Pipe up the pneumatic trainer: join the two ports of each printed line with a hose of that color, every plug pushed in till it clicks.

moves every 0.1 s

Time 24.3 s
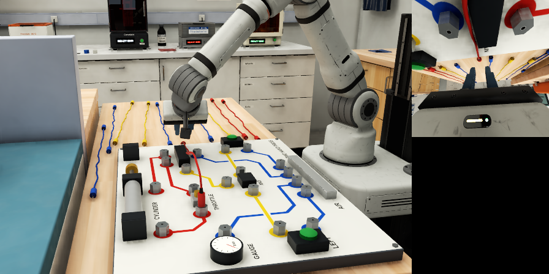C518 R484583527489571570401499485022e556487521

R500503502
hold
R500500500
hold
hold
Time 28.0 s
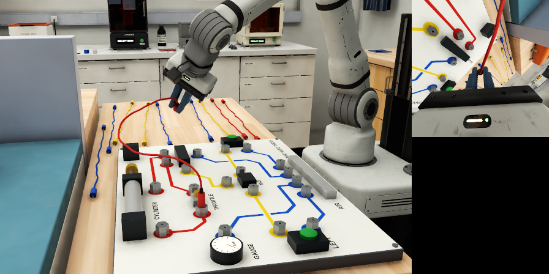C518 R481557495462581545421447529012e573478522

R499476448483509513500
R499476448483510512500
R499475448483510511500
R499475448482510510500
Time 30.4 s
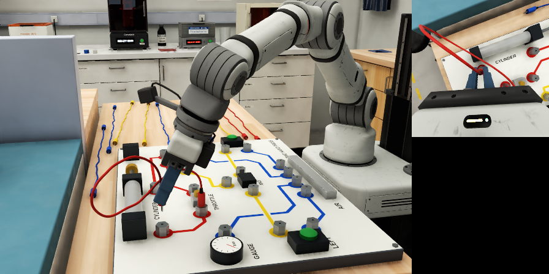C518 R481576408459591502507500600012e559510482

R499510501
R499504500500500500500
hold
hold
hold
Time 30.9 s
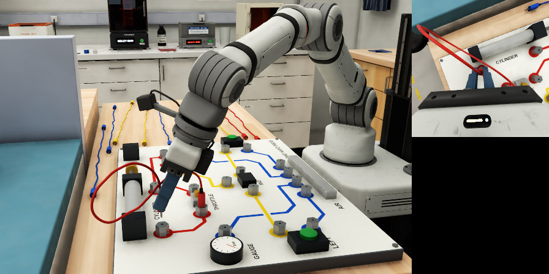C518 R481578409459591503507500600012e559511481

hold
hold
R501502501
R501505502
R500506501
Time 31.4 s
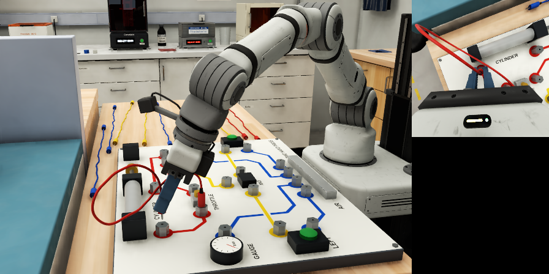C518 R481579409459591502507500600012e559510481

R500506501
R500507500
R500506500
R500505500
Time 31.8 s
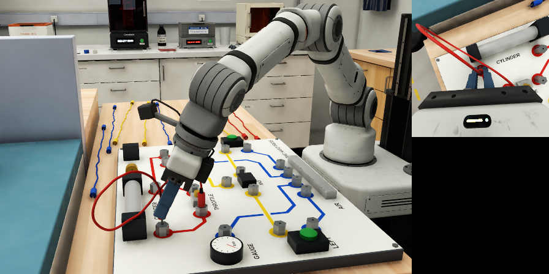C518 R481582409459591502507500600012e559511481

hold
R500502501
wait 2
R500506501
R500510501
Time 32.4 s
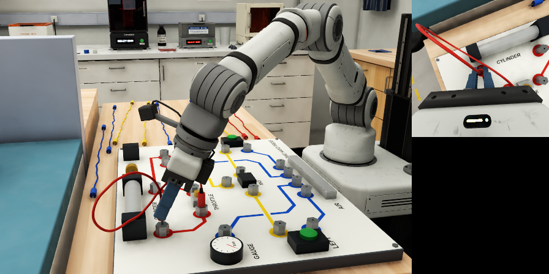C518 R481583409459591502507501600012e559511481

R500517501
R500523501
R500521501
R500522501
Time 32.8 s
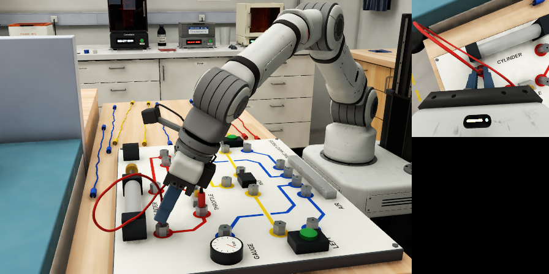C518 R481584409457590501507502600012e559511481

R500522501
R500518501
R500513501
R500508501
R500502501
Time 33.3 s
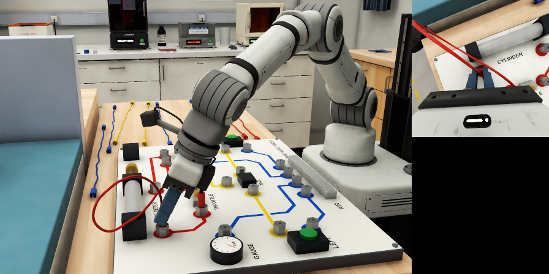C518 R481585409458591502507501600012e559511481

R500497501
R500496501
hold
hold
R500498501500500500510
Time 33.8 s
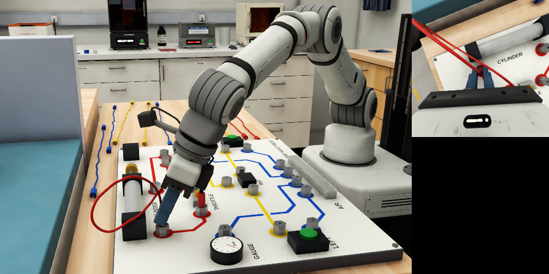C518 R481585409460591502507500600012e558512481

R500499501
hold
hold
R503498500
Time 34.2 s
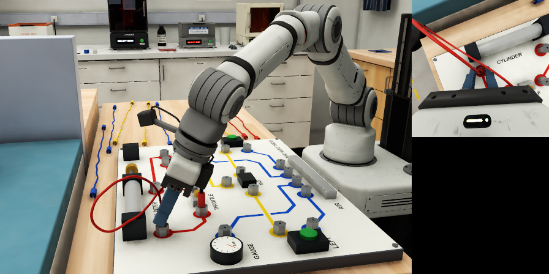C518 R481585409460591502507500600022e558511481

R507493499
R512484499500501500500
R515476499
R516466499499502498500
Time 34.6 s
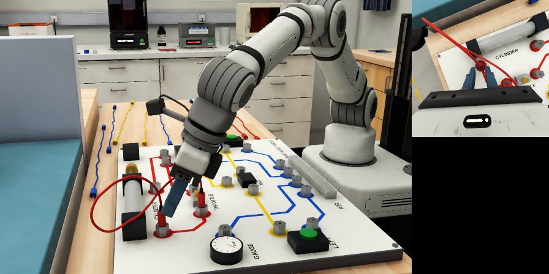C518 R485579409459591503507500600022e561508482

R513457499498502497500
R508451499497503497500
R505448499497504497500
R503447501497504496500
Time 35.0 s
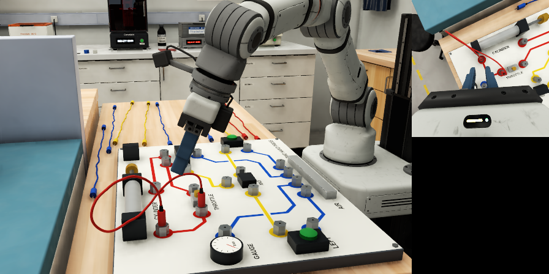C518 R490558408464593501512504599022e563504484

R502448505496505495500
R502453513495506494500
R504460521494507493500
R506470531494508492500
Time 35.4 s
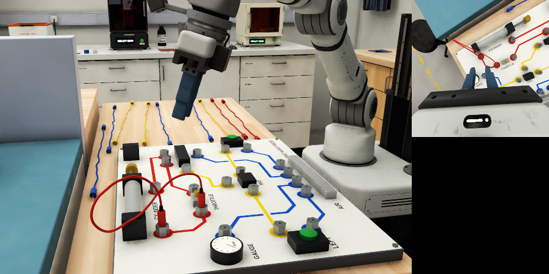C518 R491538413472596496521510597022e562502488

R508482541493509491500
R509494547492510491500
R510503550492510491500
R510510550493509491500
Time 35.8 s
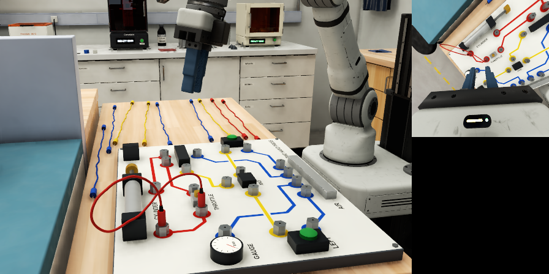C518 R495535432483598488536517592022e568486506

R509514551493509491500
R508516551493509491500
R509517550493509492500
R509517549493509492500
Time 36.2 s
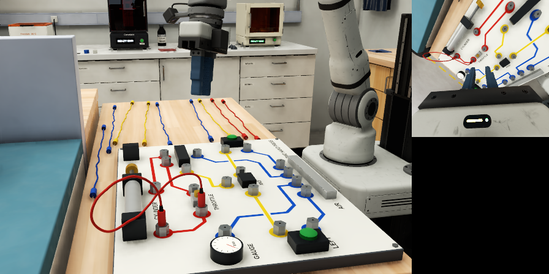C518 R498541454493598479550521584022e575477523

R509517550493508491500
R508517550493508491500
R508517550494509492500
R509516550494509492500
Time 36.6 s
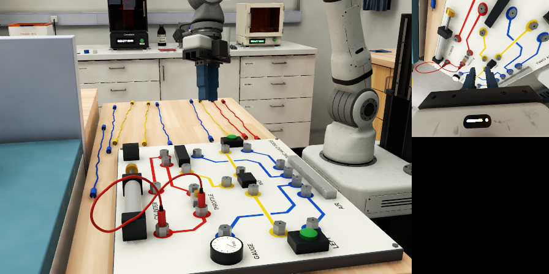C518 R502549476502595469563523574022e581473534

R509516549493508491500
R508517549493508491500
R508517550494509492500
R508516550494509492500
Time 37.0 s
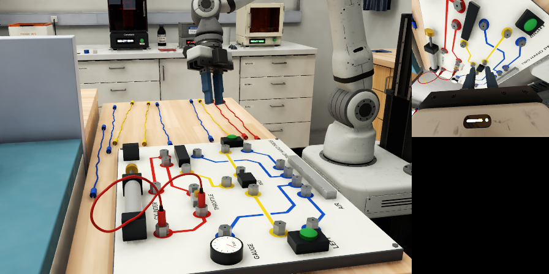C518 R506556497509590458575522563022e585472542

R508516549493508491500
R508517549493508491500
R508517550494508492500
R508516550494509492500
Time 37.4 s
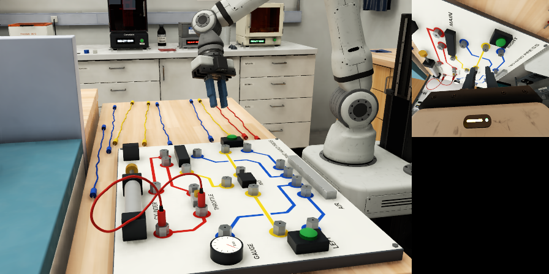C518 R509563518514584447584518551022e583472547

R507516549494509491500
R507517549493508491500
R508517550493508492500
R508517550494508492500
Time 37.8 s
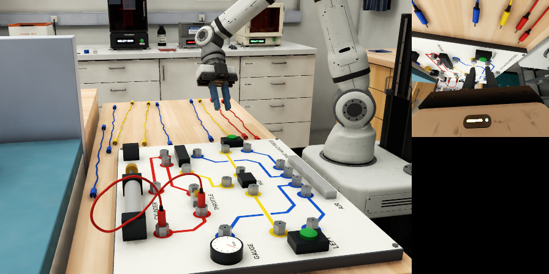C518 R512569537516576437591513539022e576474556

R507517548494508491500
R506518543494508492500
R506519537495507493500
R506519526497505495500
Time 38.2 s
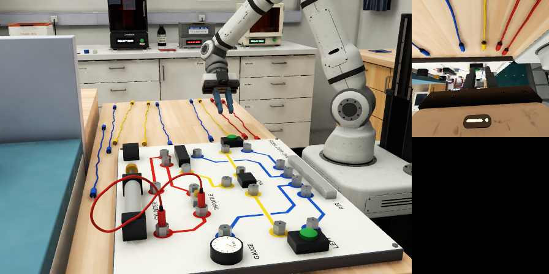C518 R515578558516567427597504525022e568479567

R504518517498503496500
R502514508
R501509503499501499500
R500504500
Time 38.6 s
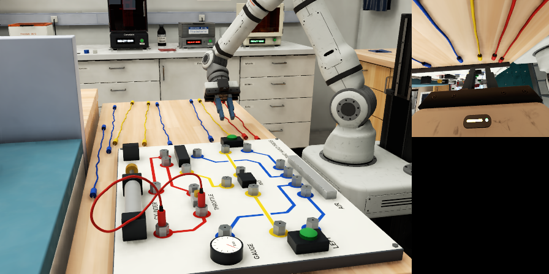C518 R516584563516564425598501522022e564482572

hold
hold
hold
hold
R502504493
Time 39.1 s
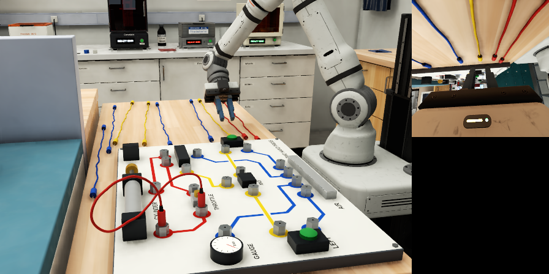C518 R516584563516564425598501522022e564482573

R503509486
R504513481
R504516481
R503517486
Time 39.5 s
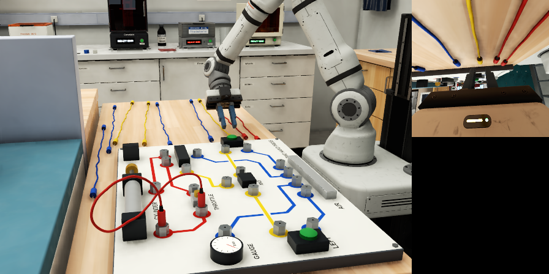C518 R518590556516564425598501522022e562483571

R502517492
R501513497
R500509500
R500505500
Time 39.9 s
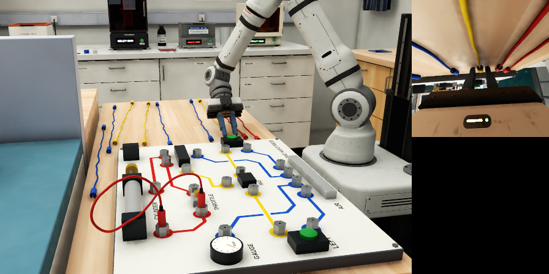C518 R518595554516564425598501522022e559485572

R500503500
R500502500501500500478
hold
hold
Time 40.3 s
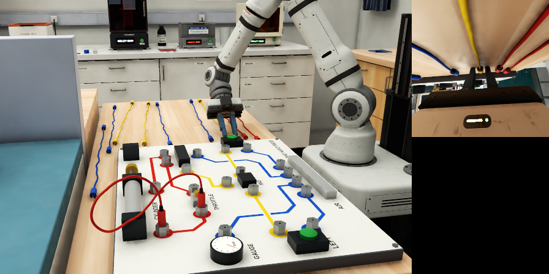C518 R518596554516564425598501522018e559485572

hold
hold
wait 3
R500498499
R500493497501499501500
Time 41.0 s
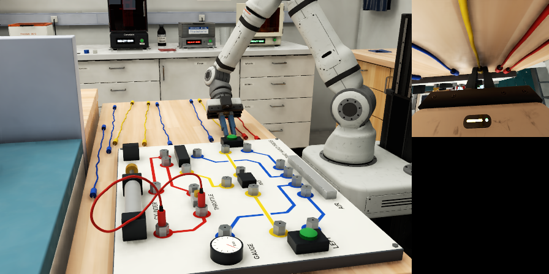C518 R518595554516564425598501522012e559485572

R501482492503497503500
R502474487506496505500
R503470479509494508500
R504470471511492510500
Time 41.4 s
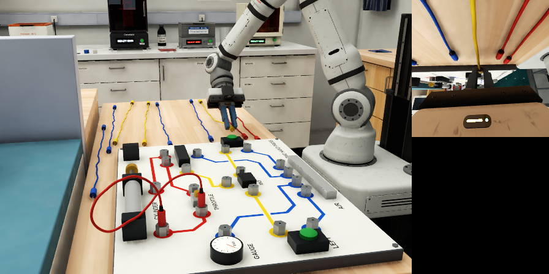C518 R519586548515572432596506528012e570478563

R504473464514491512500
R504477459515490514500
R504482456515490515500
R504487454515490514500
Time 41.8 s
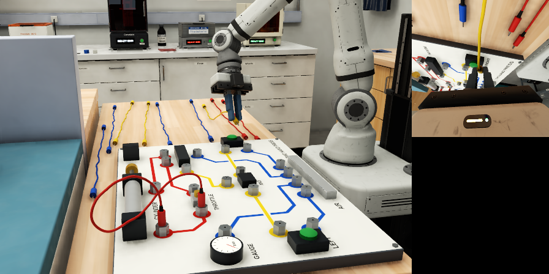C518 R521576531508587452588516544012e590471549

R504491453515490514500
R504494452515490514500
R504495452515490514500
R503496451514490513500
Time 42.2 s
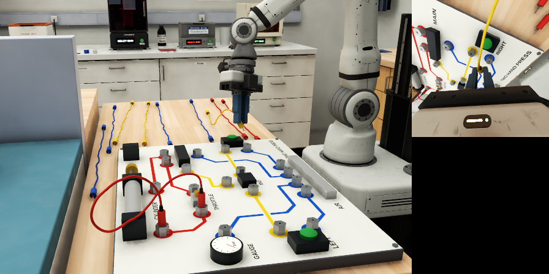C518 R522573510494596474577521561012e603469546

R503497450514490513500
R503497450515490513500
R503497450515490514500
R503498450514490514500
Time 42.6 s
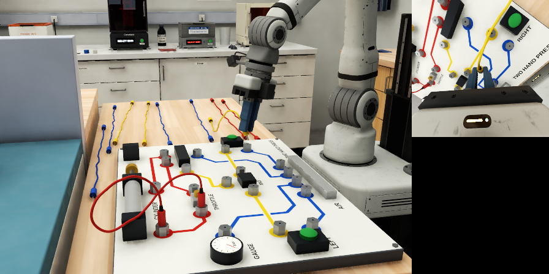C518 R524571489477597494562519576012e601469543

R503499450514490513500
R503500450515490513500
R502502451515490514500
R502503452515490514500
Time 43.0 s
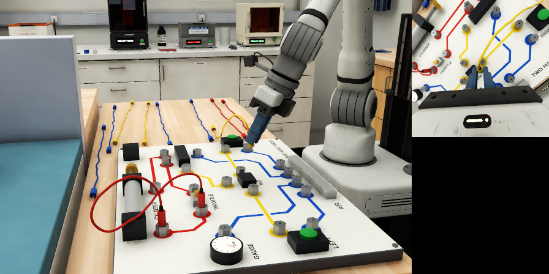C518 R525571468458590510547512588012e594472528

R502505455513491512500
R501508460512492511500
R499511471509494509500
R498512480506496506500
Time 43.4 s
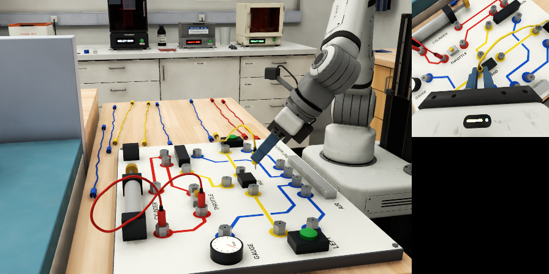C518 R526575451442579519535502594012e591477510

R497509490504497503500
R498506495
R499503499
R500501500
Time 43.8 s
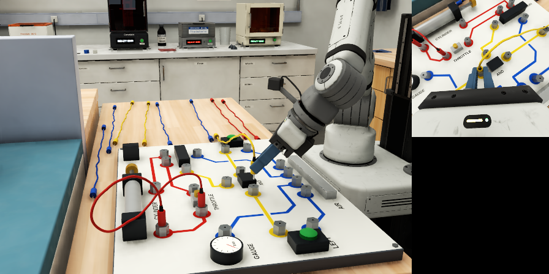C518 R525578447440577521532500595012e589480506

R500500501500500501500
hold
hold
R500500500
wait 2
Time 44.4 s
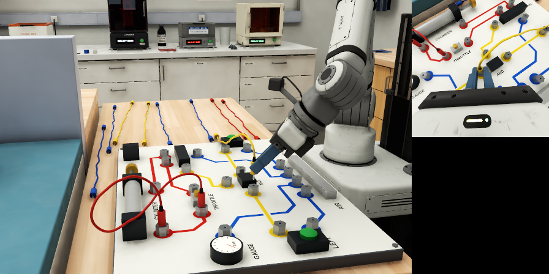C518 R525578448439577521533500595012e589480506

R500503500
R500506500
R500508500
R500507500
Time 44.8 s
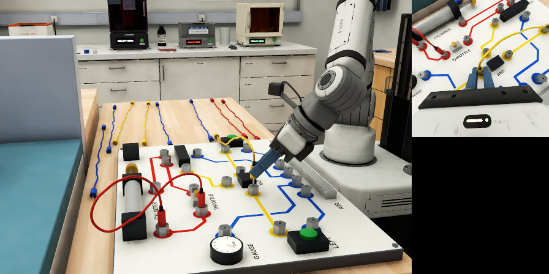C518 R525580447439576521533500595012e589480504

R500506500
R500506500
R500505500
R500504500
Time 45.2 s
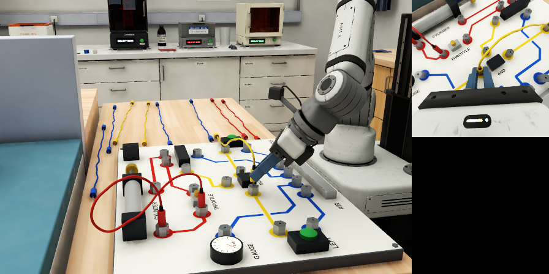C518 R525582448439576521532500595012e589481503

R500503500500500499500
hold
hold
R500506500
R500510500
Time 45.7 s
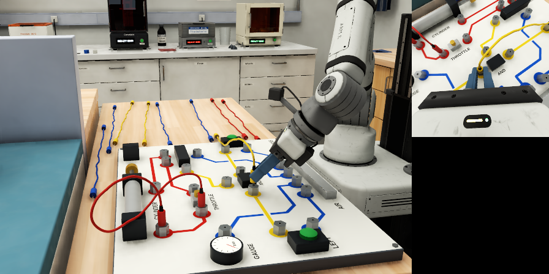C518 R525583448439576521532500595012e588481503

R500514500
R500515500
R500516500
R500517500
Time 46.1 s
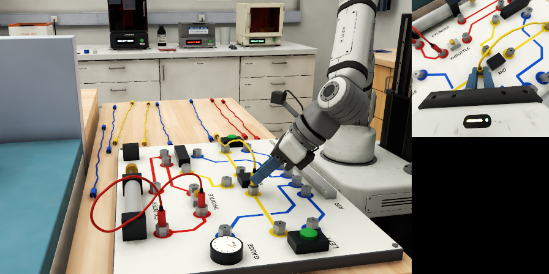C518 R525584448437575521533501595012e588482501

hold
R500512500
R500509500
R500505500
R500502500
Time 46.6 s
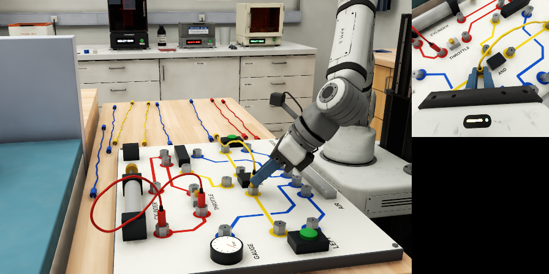C518 R525585447438576521532500595012e588482502

R500499500
R500498500
hold
hold
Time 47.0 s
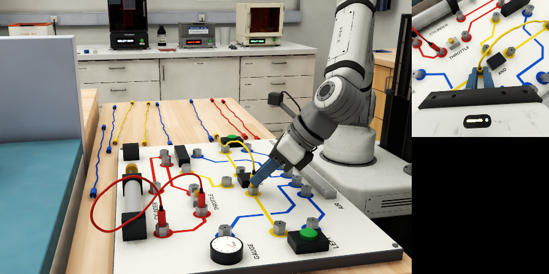C518 R525585448439577521532500595012e588482502

R500499500500500500510
R500500500
hold
hold
R503497499
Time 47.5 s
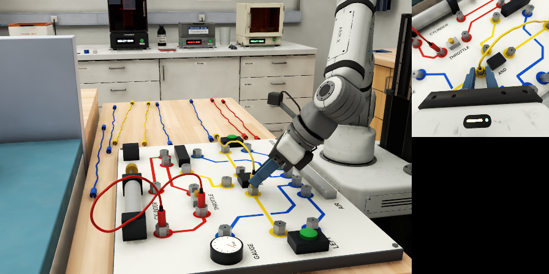C518 R525585447439577521532500595022e588482502

R506494498500499499500
R511487498501497498500
R514480498503495496500
R513472500506491493500
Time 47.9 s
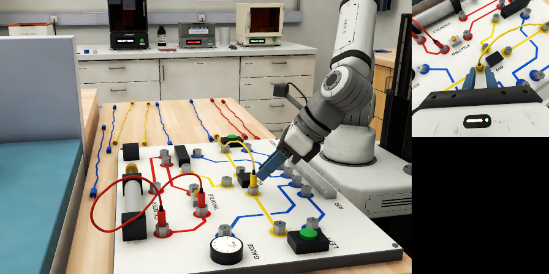C518 R529579447441578520528497596022e591480505

R510469504509487491500
R505470511510484488500
R501473517512482486500
R496479525513480485500
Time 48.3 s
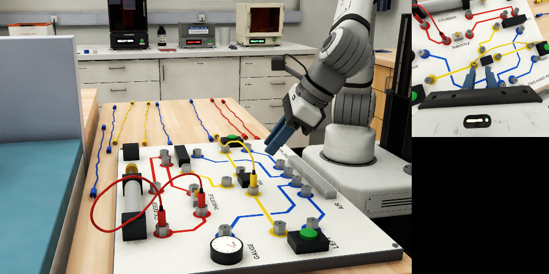C518 R531566451450584519504480598022e593475515

R494487532513480485500
R492496539513480485500
R491502543513479485500
R489505546513479485500
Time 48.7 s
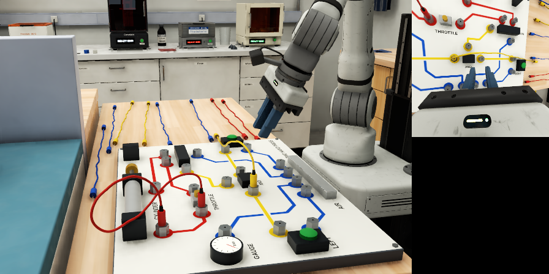C518 R528564467463590523469465588022e593472525

R489507549514480485500
R489509551514480485500
R488509550514479484500
R488508551513479485500
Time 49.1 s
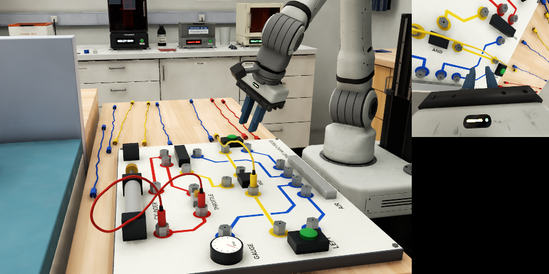C518 R523567488476592532436461566022e592471531

R488508551513479485500
R488508551514480485500
R488509550514480485500
R487510550513479485500
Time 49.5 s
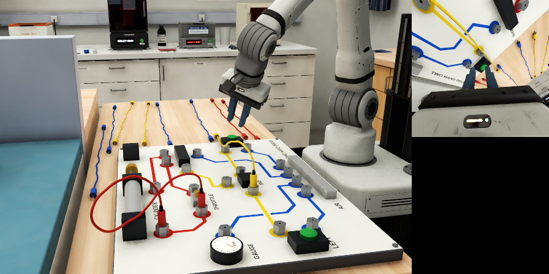C518 R518571510486589543412468536022e590472534

R487510550513479485500
R487511549514479486500
R487513547513480486500
R488514544512482487500
